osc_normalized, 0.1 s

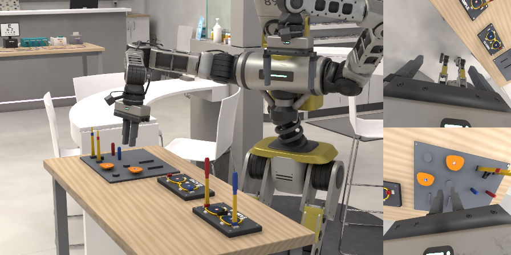R 432 -350 84, 9 -9 -99, -15 -99 7, 19. L 437 174 311, 0 0 -100, 0 -100 0, 110. Camera 1989 790 583, -84 -49 -23, -51 86 0

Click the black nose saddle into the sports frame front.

[-0.044, -0.155, -0.021, 0.012, -0.037, -0.199, 0.66, 0.000, 0.000, 0.000, 0.000, 0.000, 0.000, -1.00]
